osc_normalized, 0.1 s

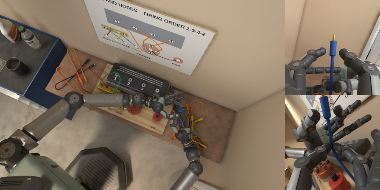R 679 -228 212, 41 88 26, 84 -25 -49, 1, tips 0 -11 146, 23 78 145, 0 8 148, -23 83 144. L 702 -231 267, 28 -92 26, -95 -21 25, 25, tips 0 22 145, 23 -103 129, 0 -20 147, -23 -100 131. Base. Camera 404 -226 1309, 23 18 -96, 61 -79 0

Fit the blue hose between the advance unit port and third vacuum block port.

[0.000, 0.000, 0.000, 0.000, 0.000, 0.000, 1.00, 0.000, 0.000, 0.000, 0.000, 0.000, 0.000, 0.000, 0.000, 0.000, 0.000, 0.000, 0.000, 0.000, 0.000, 0.000, 0.000, 0.000, 0.000, 0.60, 0.000, 0.000, 0.000, 0.000, 0.000, 0.000, 0.000, 0.000, 0.000, 0.000, 0.000, 0.000, 0.000, 0.000, 0.000]
